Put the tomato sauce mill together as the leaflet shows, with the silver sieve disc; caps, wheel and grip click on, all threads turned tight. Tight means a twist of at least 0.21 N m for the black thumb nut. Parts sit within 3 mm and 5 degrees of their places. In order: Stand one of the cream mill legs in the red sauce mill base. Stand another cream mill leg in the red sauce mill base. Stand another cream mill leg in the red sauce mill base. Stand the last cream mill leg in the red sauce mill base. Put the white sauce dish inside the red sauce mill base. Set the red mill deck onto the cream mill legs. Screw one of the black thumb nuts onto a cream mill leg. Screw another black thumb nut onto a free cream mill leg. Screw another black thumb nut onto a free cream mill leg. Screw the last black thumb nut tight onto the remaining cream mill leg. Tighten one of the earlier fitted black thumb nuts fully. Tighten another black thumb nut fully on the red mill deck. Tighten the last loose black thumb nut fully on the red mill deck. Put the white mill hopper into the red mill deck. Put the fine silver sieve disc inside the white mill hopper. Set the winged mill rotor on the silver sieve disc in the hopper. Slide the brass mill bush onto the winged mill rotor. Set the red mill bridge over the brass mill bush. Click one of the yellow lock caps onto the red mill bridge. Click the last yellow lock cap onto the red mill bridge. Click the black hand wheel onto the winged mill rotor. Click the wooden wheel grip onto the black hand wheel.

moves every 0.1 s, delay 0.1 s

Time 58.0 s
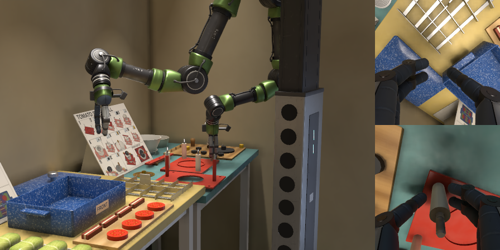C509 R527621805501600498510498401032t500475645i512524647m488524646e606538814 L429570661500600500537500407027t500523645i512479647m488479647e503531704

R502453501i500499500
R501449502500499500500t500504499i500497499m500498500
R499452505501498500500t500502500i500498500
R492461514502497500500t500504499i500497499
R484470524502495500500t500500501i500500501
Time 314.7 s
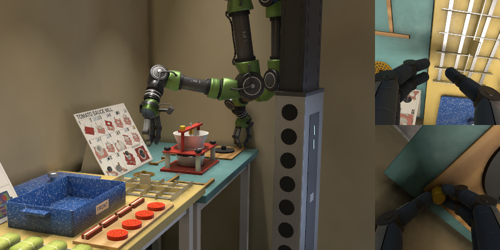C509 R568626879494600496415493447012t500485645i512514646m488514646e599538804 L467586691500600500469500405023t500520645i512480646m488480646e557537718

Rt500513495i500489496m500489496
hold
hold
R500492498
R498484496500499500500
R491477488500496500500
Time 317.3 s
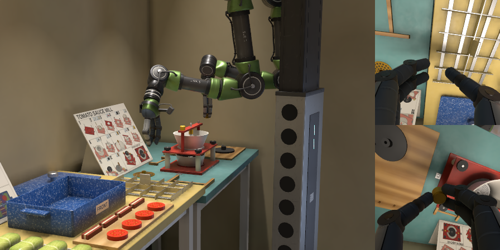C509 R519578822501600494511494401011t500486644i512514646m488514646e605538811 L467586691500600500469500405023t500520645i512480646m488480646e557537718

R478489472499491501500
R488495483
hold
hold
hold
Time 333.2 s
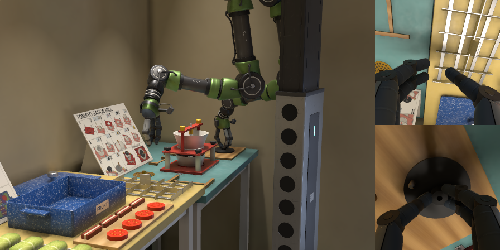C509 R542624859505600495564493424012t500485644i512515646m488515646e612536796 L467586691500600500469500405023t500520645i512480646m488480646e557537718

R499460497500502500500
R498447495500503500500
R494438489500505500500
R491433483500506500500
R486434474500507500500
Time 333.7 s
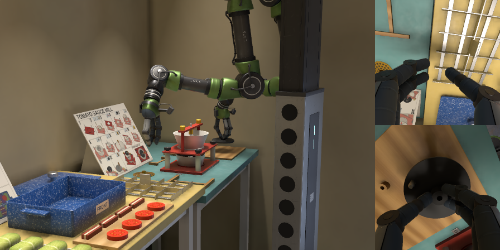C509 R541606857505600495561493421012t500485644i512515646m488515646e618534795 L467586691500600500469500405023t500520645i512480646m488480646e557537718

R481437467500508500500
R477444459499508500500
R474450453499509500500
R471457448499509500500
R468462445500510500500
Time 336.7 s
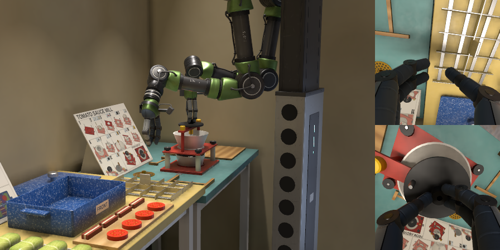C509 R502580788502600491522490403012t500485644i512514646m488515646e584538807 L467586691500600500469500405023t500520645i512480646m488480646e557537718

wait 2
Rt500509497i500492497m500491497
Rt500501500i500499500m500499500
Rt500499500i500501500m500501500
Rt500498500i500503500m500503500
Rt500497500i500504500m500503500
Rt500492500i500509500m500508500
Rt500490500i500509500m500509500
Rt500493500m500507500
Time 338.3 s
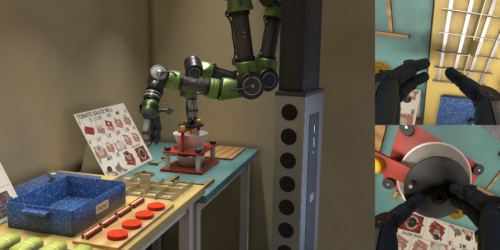C509 R502580788502600491522490403035t500474645i512526646m488526647e584538807 L467586691500600500469500405023t500520645i512480646m488480646e557537718

R502487496503501501500
R503487492505500502500
R504489487506500502500
R505493482506500502500
R505497481505500501500
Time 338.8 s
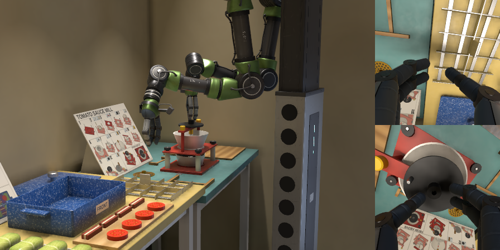C509 R502576785500600496522496402035t500474645i512526646m488526647e583538806 L467586691500600500469500405023t500520645i512480646m488480646e557537718

R504501484
R503504490
R502507495
R502510499
R502512500
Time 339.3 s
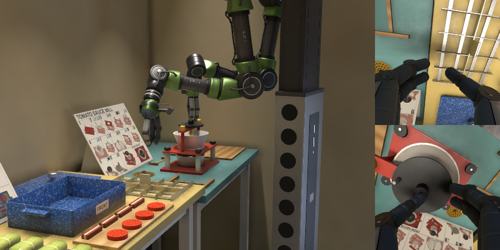C509 R503577780500600500522500402035t500474645i512526646m488526647e582537804 L467586690500600500469500405023t500520645i512480646m488480646e557537718

R502515500t500499501
R503518500t500498502
R503519500t500496503
R503520500
R503521500
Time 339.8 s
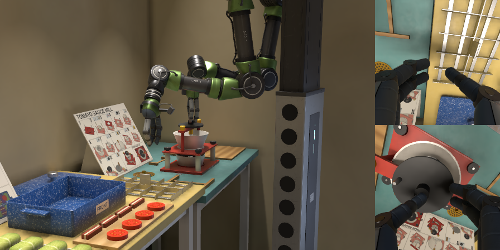C509 R503578780497600502521503402034t500475643i512526646m488526647e582537803 L467585690500600500469500405023t500520645i512480646m488480646e557537718

Rt500495504
R503518501
R503514501t500494505
R503509501
R503505502
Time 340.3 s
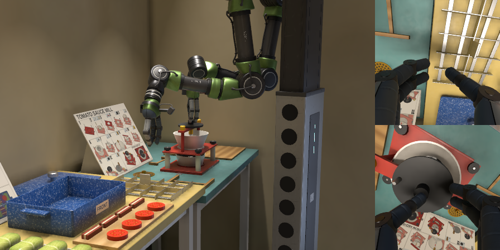C509 R503577780497600503521503402035t500474645i512526646m488526647e582537803 L467586690500600500469500405023t500520645i512480646m488480646e557537718

R503501502t500494504
R503497502
R502495505496500498500t500496502
R500495510495500498500
R498495516494500498500t500500499
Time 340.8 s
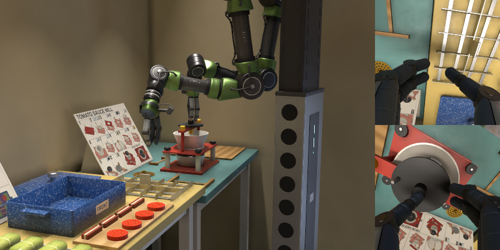C509 R503576781499600500522500402040t500469649i512526646m488526647e582538803 L467586690500600500469500405023t500520645i512480646m488480646e557537718

R497497520493500499500t500503498
R498502519494500499500t500504497
R499508514
R500512508
R501513504
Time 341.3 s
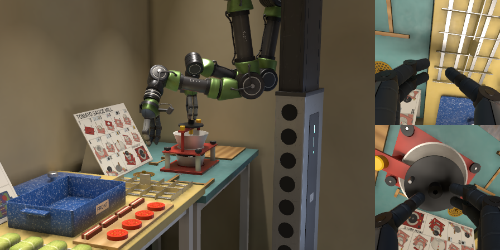C509 R502577787501600493522492403036t500473646i512526646m488526647e583538806 L467585691500600500469500405023t500520645i512480646m488480646e557537718

R501511501
R501508500
hold
hold
hold
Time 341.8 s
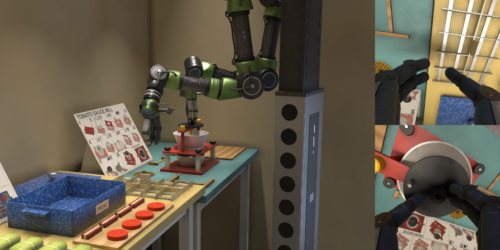C509 R502580788501600493521492403036t500473646i512526646m488526647e584538806 L467586690500600500469500405023t500520645i512480646m488480646e557537718

Rt500504500i500497500m500495500
Rt500505500i500496500
Rt500505500i500496500m500495500
Rt500505500i500496500m500494500
Rt500505500i500496500m500495500
Rt500505500i500496500m500494500
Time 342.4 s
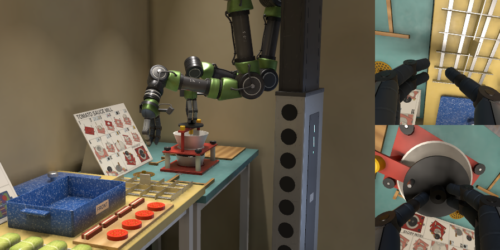C509 R502580788501600493522492403025t500479646i512521646m488520647e584538806 L467586691500600500469500405023t500520645i512480646m488480646e557537718

Rt500505500i500496501m500494500
Rt500505500i500496501m500494500
Rt500501500i500495500m500494500
Ri500494500m500500499
Rt500504498i500497498m500497498
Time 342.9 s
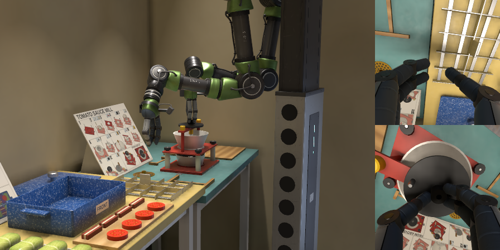C509 R502580788501600493522492403016t500482646i512516647m488514648e584538806 L467586691500600500469500405023t500520645i512480646m488480646e557537718

Rt500509497i500497498m500495498
Rt500510496i500496498m500494498
R501498500t500508498i500496499
R502497500
R501496500t500506498i500495498
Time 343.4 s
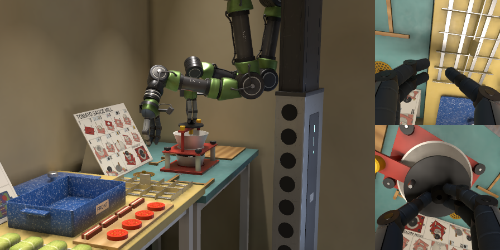C509 R502580788501600493521492403014t500484646i512517647m488514647e584538806 L467586691500600500469500405023t500520645i512480646m488480646e557537718

R501495500
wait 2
Rt500507497i500494498m500494498
Rt500508497m500493498
Rt500509496i500493497
Ri500493498
R502499500500501500500m500493497
R502501500500503500500t500509497
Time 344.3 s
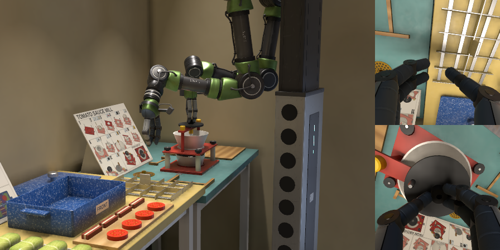C509 R502580788501600493521492403014t500484645i512516647m488514647e584538806 L467586691500600500469500405023t500520645i512480646m488480646e557537718

Rt500504499i500497499m500496499
Rt500499500i500500499m500500501
R501500501500501500500t500498500i500502500m500502500
Rt500497500i500503500m500503500
Rt500497500i500504500m500504500
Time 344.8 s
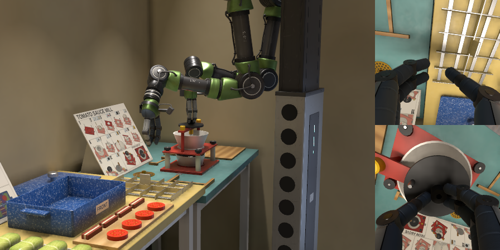C509 R502580788501600493519492402018t500482646i512518647m488515647e583538806 L467586691500600500469500405023t500520645i512480646m488480646e557537718

Rt500493500i500508500m500510500
Rt500492500m500510500
hold
Rm500504499
Rm500501499
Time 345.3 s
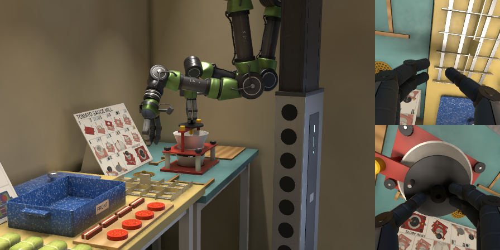C509 R502580788501600493519492402035t500474646i512525647m488526647e583538806 L467586691500600500469500405023t500520645i512480646m488480646e557537718

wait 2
R502493500
R502483500
R502474503500500501500
R502470508500498502500
R502475519
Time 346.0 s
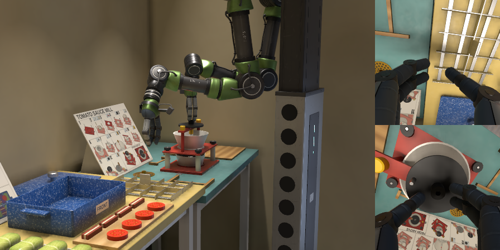C509 R502575788501600493519493402036t500473646i512526647m488526646e583538806 L467586691500600500469500405023t500520645i512480646m488480646e557537718

R502484534500498500500
R503496549500497499500
R503507561500496499500
R504516567501495499500
R504522569501494500500
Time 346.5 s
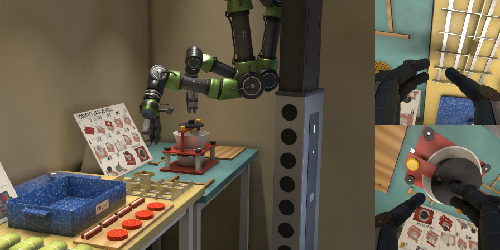C509 R502572804501600492523492403036t500473646i512526647m488526646e587538809 L467586690500600500469500405023t500520645i512480646m488480646e557537718

R504526570501493500500
R504529569501493501500
R503530569501493501500
R503531568501492501500
R503532568501492500500
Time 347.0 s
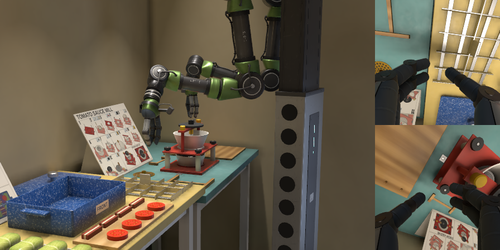C509 R503581829502600492531492405036t500473646i512526647m488526646e592539811 L467586691500600500469500405023t500520645i512480646m488480646e557537718

R504533568501492500500
R504534567501492501500
R503535567501493501500
R503535566501493501500
R503535566501494501500
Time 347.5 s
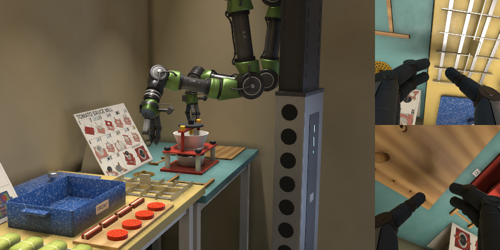C509 R503596859503600493542492410036t500473646i512526647m488526646e588538814 L467586691500600500469500405023t500520645i512480646m488480646e557537718

R503534565501494501500
R503533562501495501500
R502528553501496500500
R502522542501497500500
R501515529
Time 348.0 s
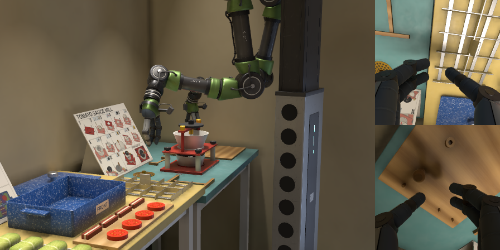C509 R504609884503600493548492413036t500473646i512526647m488526646e579536823 L467586691500600500469500405023t500520645i512480646m488480646e557537718

hold
hold
hold
hold
R501510500
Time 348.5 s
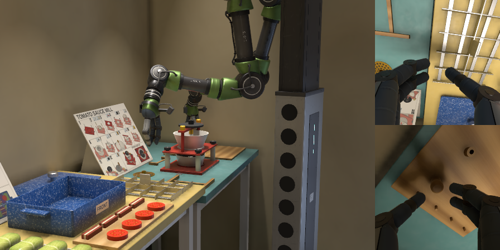C509 R504612889503600494549493413036t500473646i512526647m488526646e577536825 L467585691500600500469500405023t500520645i512480646m488480646e557537718

R501521500500499500500t500503500i500497500m500497500
R501527500t500505499i500496499
R501526499t500503500i500497500
R500517499t500505498i500496499m500496499
Rt500499500i500500501m500499500
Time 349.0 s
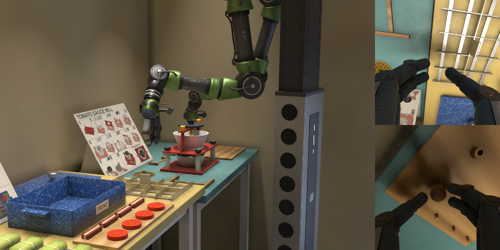C509 R504621889504600493550492414029t500477645i512523646m488523646e575535827 L467586691500600500469500405023t500520645i512480646m488480646e557537718

hold
Rt500502501i500497500m500497501
Ri500494500
R501500500t500504500m500495500
Rt500505500i500495500m500495500
Rt500505500i500494500m500495500
